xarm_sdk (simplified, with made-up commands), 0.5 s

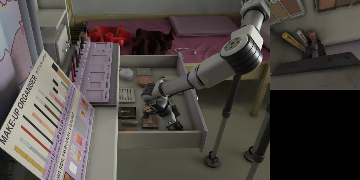R 524 124 17, -57 8 -82, -14 -99 0, 18. Base. Camera 884 899 804, -17 -80 -58, -98 20 2
arm.set_servo_cartesian([523.7, 124.0, 17.4, -179.8, 35.3, -7.9])
arm.set_gripper_position(138)
base.move(0.0, 0.0, 0.0)

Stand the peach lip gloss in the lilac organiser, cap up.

arm.set_servo_cartesian([523.6, 123.9, 13.4, -179.3, 34.9, -7.7])
arm.set_gripper_position(107)
